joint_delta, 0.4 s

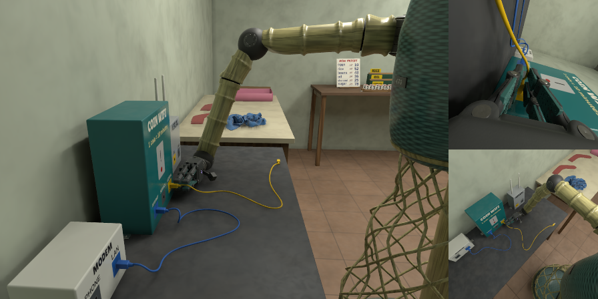R joints 91 19 15 76 81 -77 -72, 813 -89 50, 22 97 1, 0 -1 100, 12. Torso joints 761. Base. Camera 662 871 502, 1 -95 -33, -100 -1 0

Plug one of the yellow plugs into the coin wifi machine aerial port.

R501501500503500500496511 B500500500
